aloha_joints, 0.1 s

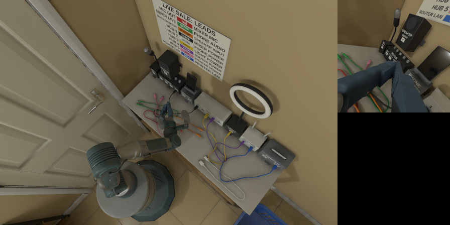R joints 34 13 130 100 66 28, 554 -82 997, 81 54 -23, 58 -80 15, 0. Torso joints 20. Base. Camera 203 -434 2046, 27 28 -92, 45 -88 -14
[0.591, 0.234, 2.272, 1.752, 1.159, 0.485, 0.00, 0.020, 0.000, 0.000, 0.000]

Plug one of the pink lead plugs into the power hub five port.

[0.550, 0.156, 2.240, 1.648, 1.010, 0.674, 0.44, 0.020, 0.000, 0.000, 0.000]
